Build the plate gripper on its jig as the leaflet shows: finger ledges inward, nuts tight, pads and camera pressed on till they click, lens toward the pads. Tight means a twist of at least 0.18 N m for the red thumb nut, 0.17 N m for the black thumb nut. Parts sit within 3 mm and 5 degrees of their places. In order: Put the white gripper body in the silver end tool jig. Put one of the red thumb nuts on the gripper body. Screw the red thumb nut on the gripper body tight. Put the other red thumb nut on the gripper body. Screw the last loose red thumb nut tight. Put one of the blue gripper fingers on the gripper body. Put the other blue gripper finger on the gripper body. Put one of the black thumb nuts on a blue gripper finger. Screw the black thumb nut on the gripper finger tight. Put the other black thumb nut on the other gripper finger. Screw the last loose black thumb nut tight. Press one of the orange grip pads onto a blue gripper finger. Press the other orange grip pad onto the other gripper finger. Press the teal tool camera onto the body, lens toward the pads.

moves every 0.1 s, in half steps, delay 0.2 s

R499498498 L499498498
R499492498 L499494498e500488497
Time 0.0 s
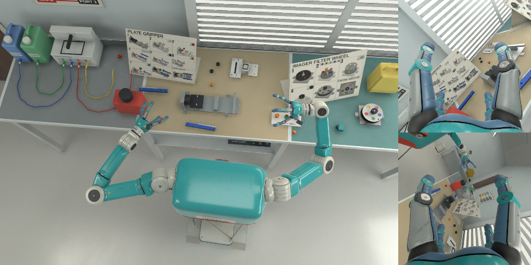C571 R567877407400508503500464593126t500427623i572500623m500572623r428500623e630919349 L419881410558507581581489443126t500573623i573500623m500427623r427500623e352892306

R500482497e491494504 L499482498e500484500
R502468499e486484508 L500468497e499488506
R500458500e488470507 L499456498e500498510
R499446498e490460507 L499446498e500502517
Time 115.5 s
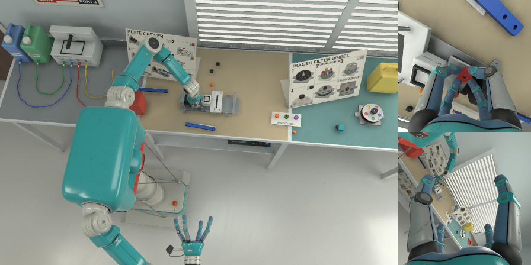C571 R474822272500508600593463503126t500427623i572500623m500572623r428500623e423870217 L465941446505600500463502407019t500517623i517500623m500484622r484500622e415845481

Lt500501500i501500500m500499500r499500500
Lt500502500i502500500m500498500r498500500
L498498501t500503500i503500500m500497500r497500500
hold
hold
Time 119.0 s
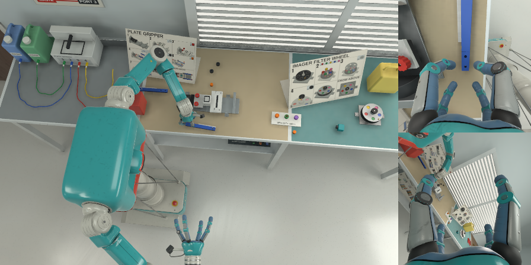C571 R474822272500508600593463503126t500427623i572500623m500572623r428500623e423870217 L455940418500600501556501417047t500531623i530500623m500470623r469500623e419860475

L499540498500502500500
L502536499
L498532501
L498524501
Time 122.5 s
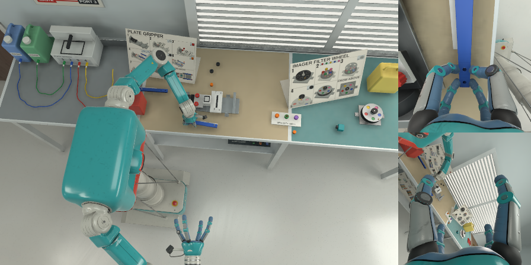C571 R474822272500508600593463503126t500427623i572500623m500572623r428500623e423870217 L461943421503600502555500417025t500519622i519500623m500481622r480500622e421861474

L602456539507494480500
L605462539503492488500
L591468537496492505500i467499476m499532478r532499478
L571472534488492521500i467499476m499532478r532499478
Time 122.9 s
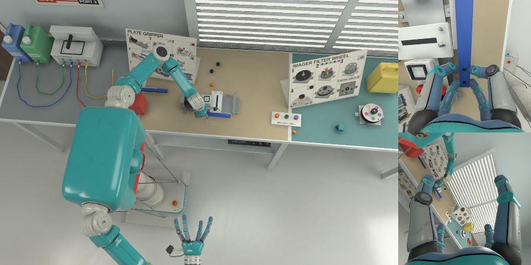C571 R474822272500508600593463503126t500427623i572500623m500572623r428500623e423870217 L483933429515599507558497419025t500519622i519500623m500481622r480500622e426856473

L548490527487494520500i466499476m499532478r532499478
L528510517491496512500i467499476m499532478r532499478
L512512509i467499476m499532478r532499478
Li467499476m499532478r532498478
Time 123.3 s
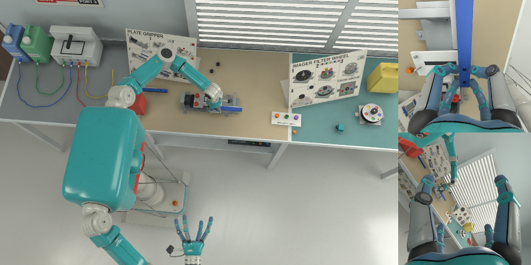C571 R474822272500508600593464503126t500427623i572500623m500572623r428500623e423870217 L494932435503600500562499422025t500519622i519500623m500481622r480500622e433856469

L498498501i466498476m499532478r532498478
L498498501i466498476m499532478r532498478
Li466498476m499532478r532498478
Li466498476m499532478r532498478
Li466498476m499532479r532498478
Li466498476m498532479r532498478
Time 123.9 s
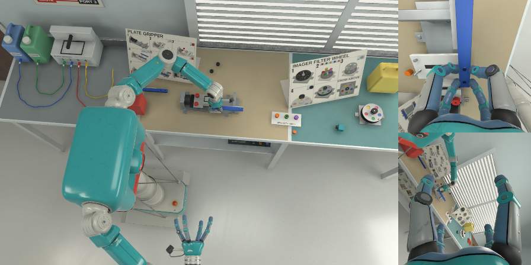C571 R474822272500508600593464503126t500427623i572500623m500572623r428500623e423870217 L495933435503600500563499422025t500519622i519500623m500481622r480500622e433856469

Li466498476m498532479r532498478
L500500500501498502500i466498476m498532478r532498478
L501504502i466498476m498531478r532498478
L501506502500498503500i466498476m498531479r532498478
L500506503i466498476m498531479r532498478
L498504501500498500500i466498476m498531479r532498478
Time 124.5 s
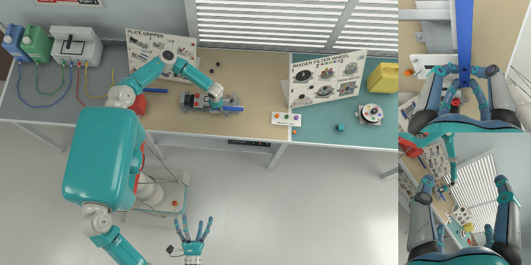C571 R474822272500508600593464503126t500427623i572500623m500572623r428500623e423870217 L495934436501600501563500423025t500519622i519500623m500481622r480500622e434857468

L497502500i466498476m498531479r532497478
L499502498i466497476m498531479r532497478
L500502500i466497476m498531479r532497478
L500504500i466497476m498531479r532497478
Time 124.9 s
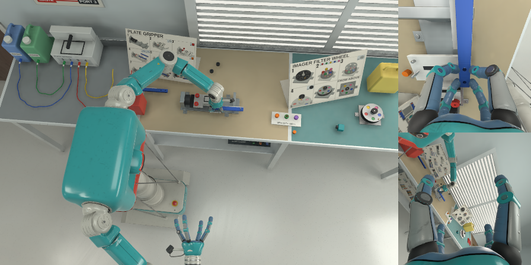C571 R474822272500508600593464503126t500427623i572500623m500572623r428500623e423870217 L495935436501600501564500423025t500519622i519500623m500481622r480500622e434858467

L498506501i466497476m498532479r532497478
L498508501i466497476m498532479r532497478
L498508501i466497476m498531479r532497478
L499506498i466497476m498531479r532497478
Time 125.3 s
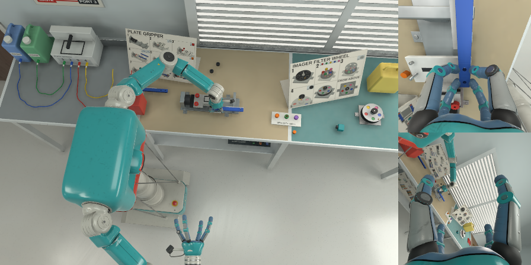C571 R474822272500508600593464503126t500427623i572500623m500572623r428500623e423870217 L495937436501600501564500423025t500519622i519500623m500481622r480500622e434859467

L499506498i466497476m498532479r532497478
L497506500i466497476m498532478r532497478
L498508501i467497476m498532478r532497478
L500508500i467497476m498531479r531497479
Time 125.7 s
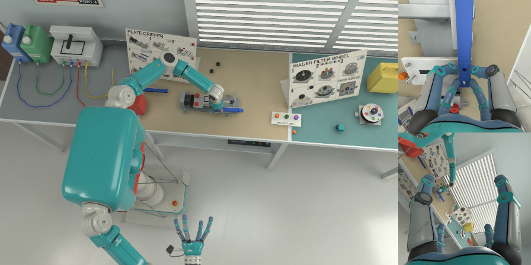C571 R474822272500508600593464503126t500427623i572500623m500572623r428500623e423870217 L495939436501600501564500423025t500519622i519500623m500481622r480500622e434860466

L500506500i467497476m498531479r531497479
Li467497476m498531479r531497479
Li467497476m498532479r531497479
Li467497476m498531479r531497479
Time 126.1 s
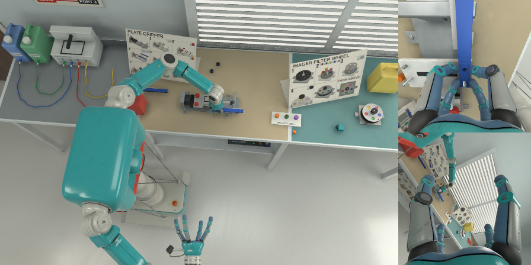C571 R474822272500508600593463503126t500427623i572500623m500572623r428500623e423870217 L495941436501600501564500423025t500519622i519500622m500481622r480500622e435861466

Li467497476m497531479r531497479
L500498500i467497476m497531479r531497479
Li467497476m497531479r531497479
Li467497477m497532479r531497479
Li467497477m497532479r531497479
Li467497477m497531479r531497479
Li467497477m497531479r531497479
Li467497477m497531479r531496479
Lt499478487i467497477m497532479r531496479
Li468498478m498530480r530498480
Lt500489495i483498491m498516492r516498492
L498500501t500501500i500500501m500500501r500500501
Lt500502500i502500500m500498500r498500500
Lt500502500i503500500m500497500r497500500
Lt500503499i503500499m500497499r497500499
Lt500506500i507500500m500494500r494500500
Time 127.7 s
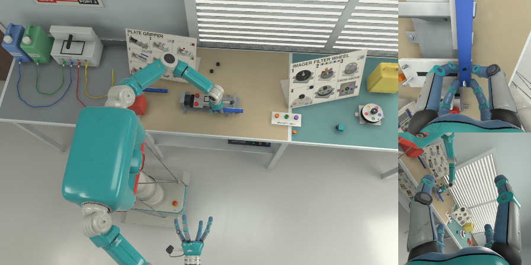C571 R474822272500508600593463503126t500427623i572500623m500572623r428500623e423870217 L495941436501600501564500423029t500522623i521500623m500479623r478500623e434861466

Lt500507500i508500500m500493500r493500500
Lt500505501i505500500m500495501r494500501
Lt500502501i502500500m500496501
Lm500497501r499500501
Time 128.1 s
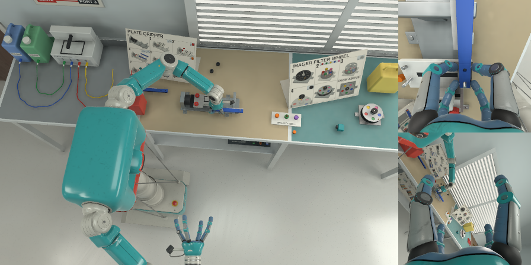C571 R474822272500508600593464503126t500427623i572500623m500572623r428500623e423870217 L495941436501600501564500423041t500528622i528500623m500473622r472500622e434861466

Lm500497501r501500500
Lm500497501r501500500
Lm500497501
Lm500496501
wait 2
L497474500t500502500i502500500m500495501r498500500
L499452498500496497500m500495501
L509448496495478484500m500498500
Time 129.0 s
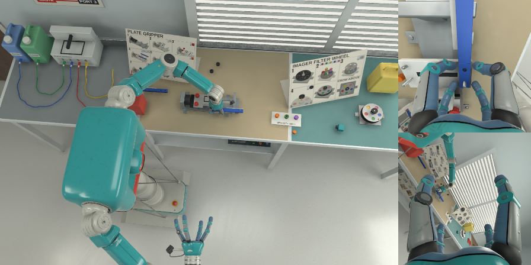C571 R474822272500508600593464503126t500427623i572500623m500572623r428500623e423870217 L495939436501600501564500423047t500529623i529500623m500469623r471500623e434860466

L516458491489456466500m500501500
L520464493479438453500
L520466497469426448500
L517462502460420450500
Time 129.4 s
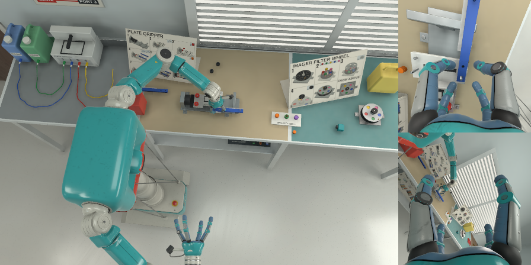C571 R474822272500508600593464503126t500427623i572500623m500572623r428500623e423870217 L499930434523597497581479446050t500531623i531500623m500468624r469500623e428856472

L506456505452420453500
L493454508441422459500
L481454512433424465500
L463458518431426475500
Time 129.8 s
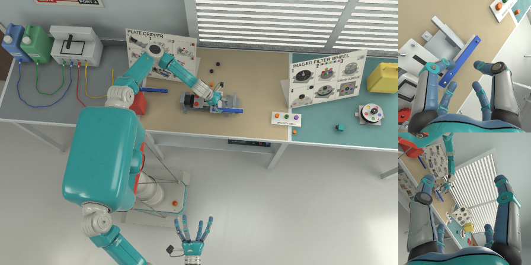C571 R474822272500508600593464503126t500427623i572500623m500572623r428500623e423870217 L502921435559580490581442512049t500531623i531500623m500469624r469500623e412859478

L444466522428426487500
L420484527428428504500
L400502533431428522500
L388516534441432535500
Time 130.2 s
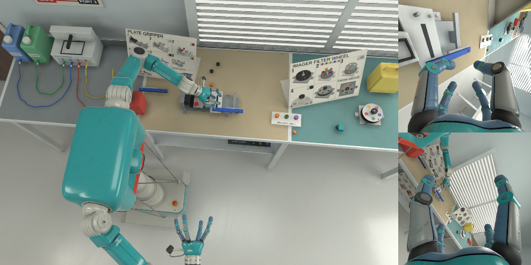C571 R474822272499508600593464503126t500427623i572500623m500572623r428500623e423870217 L491914439572568489550459577049t500531623i531500623m500469624r469500623e389869479

L385524534450438540500e414498492
L384528535460442543500e422486493
L382528536468444544500e430482493
L385526540477446545500e437480493
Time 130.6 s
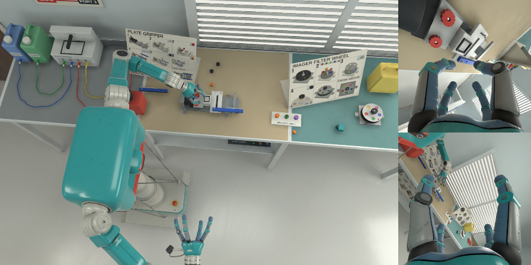C571 R474822272500508600593464503126t500427623i572500623m500572623r428500623e423870217 L466919447556583492510503599049t500531623i531500623m500469624r469500623e369869477

L386526541481448544500e443478491
L387526543487450542500e446476491
L389528546493452540500e451476492
L394530552496456538500e454478489
